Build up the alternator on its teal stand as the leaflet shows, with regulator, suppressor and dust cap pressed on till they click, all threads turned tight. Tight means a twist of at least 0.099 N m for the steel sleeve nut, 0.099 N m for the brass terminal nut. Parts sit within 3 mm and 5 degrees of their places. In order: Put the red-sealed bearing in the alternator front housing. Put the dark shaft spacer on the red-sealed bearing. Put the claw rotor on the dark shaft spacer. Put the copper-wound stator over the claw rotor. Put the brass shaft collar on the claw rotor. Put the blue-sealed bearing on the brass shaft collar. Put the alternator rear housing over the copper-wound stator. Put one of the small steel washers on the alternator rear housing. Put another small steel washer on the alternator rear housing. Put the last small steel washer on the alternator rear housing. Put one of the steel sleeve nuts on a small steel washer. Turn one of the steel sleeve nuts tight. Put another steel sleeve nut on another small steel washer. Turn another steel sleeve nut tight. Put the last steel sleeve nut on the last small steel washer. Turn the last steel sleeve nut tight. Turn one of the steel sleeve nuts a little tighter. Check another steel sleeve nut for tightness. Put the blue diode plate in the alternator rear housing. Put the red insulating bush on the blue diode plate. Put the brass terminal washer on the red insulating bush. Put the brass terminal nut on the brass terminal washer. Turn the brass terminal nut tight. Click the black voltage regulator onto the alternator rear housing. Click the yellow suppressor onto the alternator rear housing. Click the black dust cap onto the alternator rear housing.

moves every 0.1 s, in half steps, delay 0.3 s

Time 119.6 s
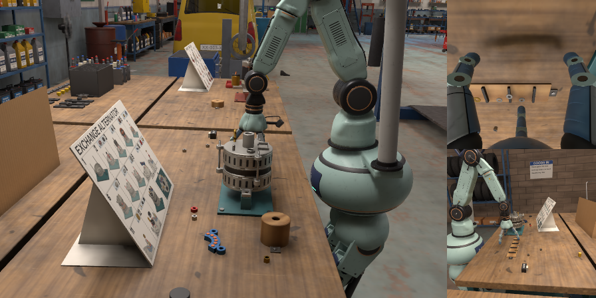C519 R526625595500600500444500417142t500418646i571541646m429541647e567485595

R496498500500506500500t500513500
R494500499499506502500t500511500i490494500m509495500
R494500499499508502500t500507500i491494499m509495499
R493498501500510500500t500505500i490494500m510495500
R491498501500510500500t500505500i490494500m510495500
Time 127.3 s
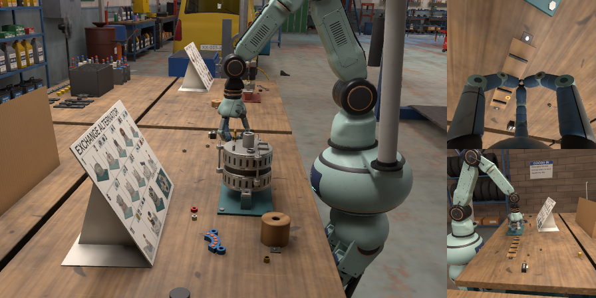C519 R508610590499600500402499519010t500487632i511506632m489506632e569484593

R538462405498514499500
R540466406498514499500
R537470414498512499500
R532472420496510498500
R524478439496508498500
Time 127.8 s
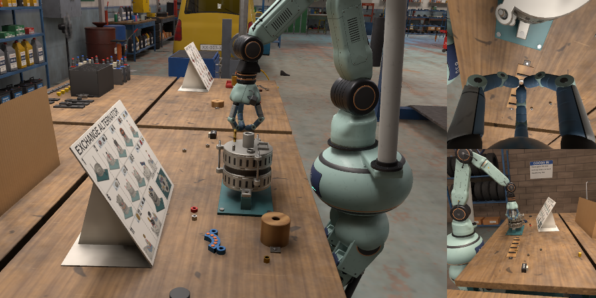C519 R517595568499600501405499532010t500487632i511506632m489506632e584479589

R516486457498506499500
R509494480
R502498494
hold
hold
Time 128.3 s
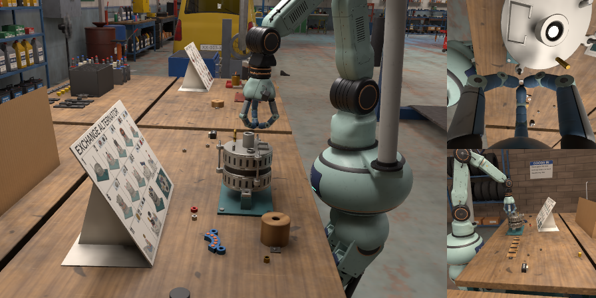C519 R525588549499600501409499541010t500487632i511506632m489506632e588478588

hold
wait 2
R500516500
R503532499
R502532501
R500522500
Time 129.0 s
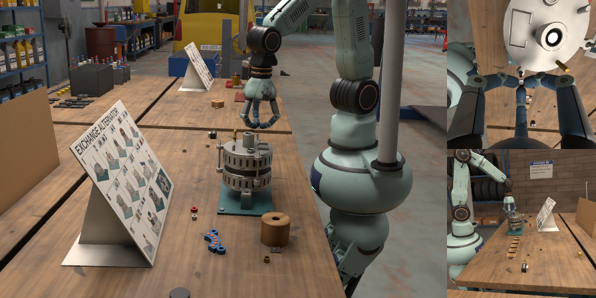C519 R525588549499600500409499541010t500487632i511506632m489506632e588478588

R500512500
hold
hold
R500512500
R500520500t500502499i497498498m503498498
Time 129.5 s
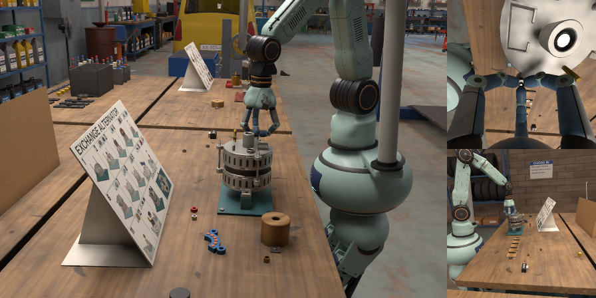C519 R525594549499600500409499541010t500487632i511506632m489506632e585479586

R500516500t500501499i499499499m501499499
Rt500499500i501501500m499501500
Rt500497500i503502500m497502500
Rt500494500i505503500m495503500
Rt500493500i508505501m492505501
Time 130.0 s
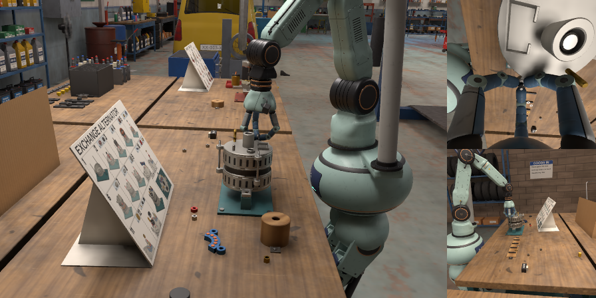C519 R525597549499600500409499541010t500486632i511506632m489506632e584479585

Ri508505502m494503501
Ri507505502m497502500
Ri506504502
R498502499501500498500t500500501
Ri504502503
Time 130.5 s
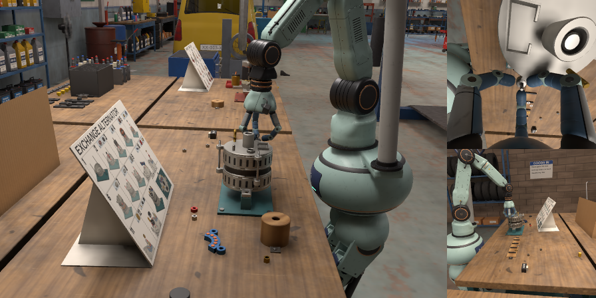C519 R526597549499600500409499541024t500479632i517509631m482510632e584479585

Ri503501503
hold
R500498500t500499499i503502503
R500482500500498500500
R499462502500496500500t500499500
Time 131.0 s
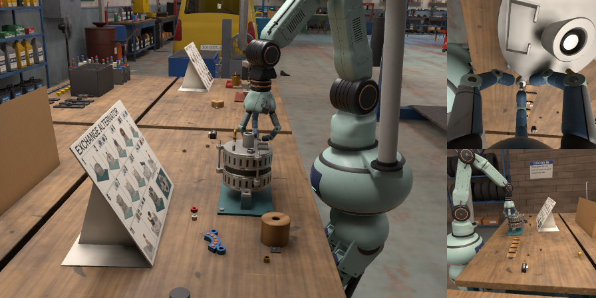C519 R525597549500600500409500541028t500479633i520511631m481511632e583479585

R499450508500492500500i499499500
R496452520500488500500i497498499
R490486539500488500500
R484526558501490498500i498499499
R480550572501490498500
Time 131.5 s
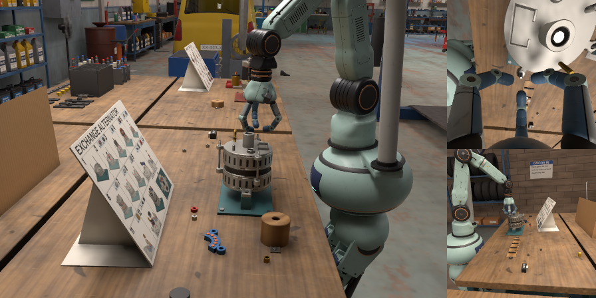C519 R525588550499600500407499537030t500478633i522512634m481511632e587478587

R478558577500488500500
R478562582502486501500
R480562583502486501500
R479562580502488501500
R479562580502488501500
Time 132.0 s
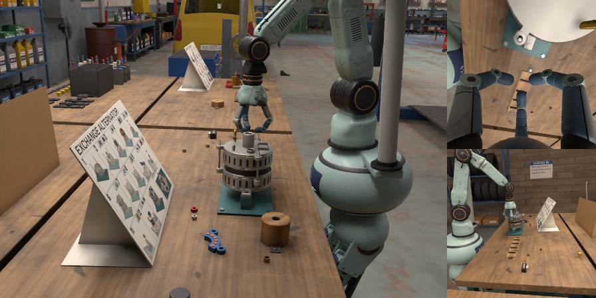C519 R520598568501600499403501526028t500478633i519511633m481511632e585478589

R478562582502488501500
R478560582501488503500
R478556576501488503500
R482550566502490501500
R487538551502492501500
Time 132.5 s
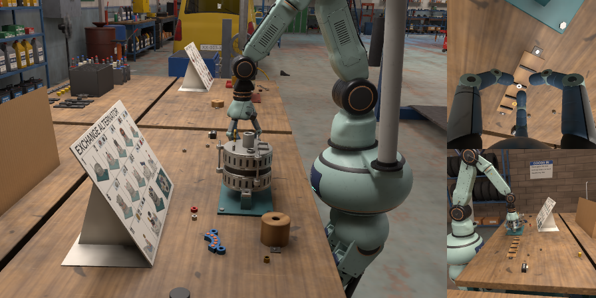C519 R515614589501600499401501515028t500478633i519511633m481511632e571483592

R492526534
R496514515502498501500
R498504506
hold
hold
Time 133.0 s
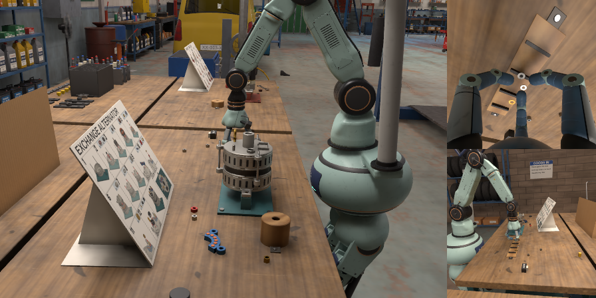C519 R511625603501600499400501508028t500478633i519511633m481511632e560489598

hold
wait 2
R500516500
R500530500
R500532500
R500526500
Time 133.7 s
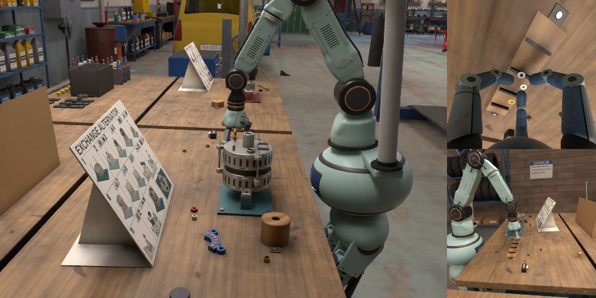C519 R511625604500600500400500507028t500478633i519511633m481511632e559489598

R503516499
hold
hold
Rt500504501i495497500m504498501
hold
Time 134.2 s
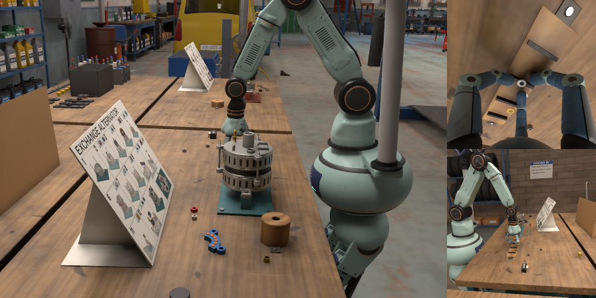C519 R511631604501600500400501507028t500478632i519511633m481511632e554492599

Ri495497499m504498500
Rt500503501i495497500m505497500
Rt500503501i495497500m505497500
Rt500503500i496497500m505497500
Rt500504500i495497499m505497499
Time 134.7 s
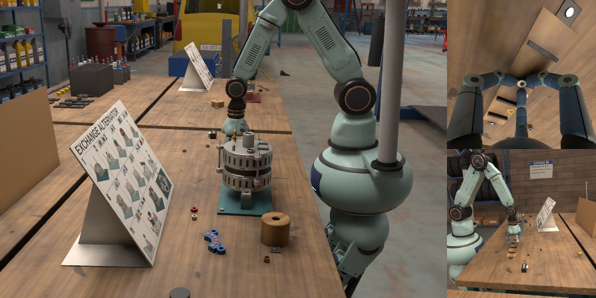C519 R512631603501600500400501507019t500482632i514508633m485509633e554492599

Rt500504500i499500499m501500499
Rt500504500
Rt500501499i496499498m504498498
Rt500501498i494496496m506496496
hold
R500502500m506497497
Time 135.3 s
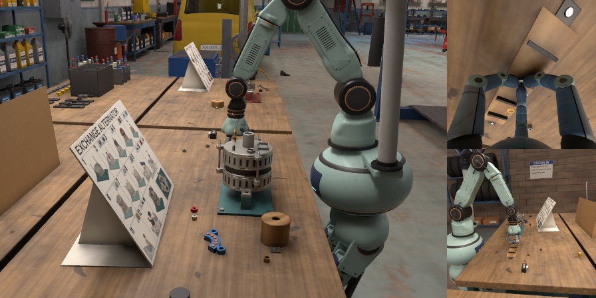C519 R511631603500600500400500507010t500487632i511506633m489507633e554492599

hold
hold
hold
R501480498
R499458491500504500500
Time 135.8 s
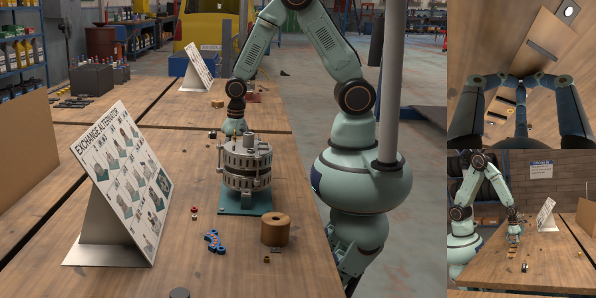C519 R511631604500600500400500507009t500486632i511505633m489505633e554492599

R495438472502508501500
R490430448500508500500
R485432428500510500500
R483438417500510500500
R484440410498510499500
